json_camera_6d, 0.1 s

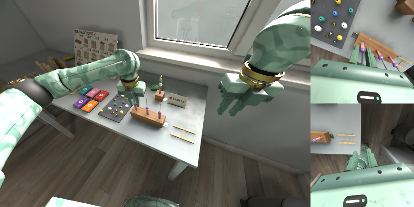R 230 24 332, -1 67 74, 99 11 -9, 26. L -99 0 509, 0 67 75, 99 10 -10, 21. Base. Camera 476, 0 -67 -74
{"right": {"position": [0.230, 0.024, 0.332], "rotation": [0.142, -0.734, 0.664, 0.990, 0.109, -0.091], "gripper": 0.026}, "left": {"position": [-0.099, 0.000, 0.509], "rotation": [0.139, -0.740, 0.658, 0.990, 0.101, -0.096], "gripper": 0.021}, "base": [0.000, 0.000, 0.000]}

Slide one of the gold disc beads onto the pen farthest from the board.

{"right": {"position": [0.230, 0.024, 0.332], "rotation": [0.142, -0.735, 0.664, 0.990, 0.109, -0.091], "gripper": 0.026}, "left": {"position": [-0.099, -0.001, 0.508], "rotation": [0.139, -0.740, 0.659, 0.990, 0.101, -0.095], "gripper": 0.029}, "base": [0.000, 0.000, -0.001]}
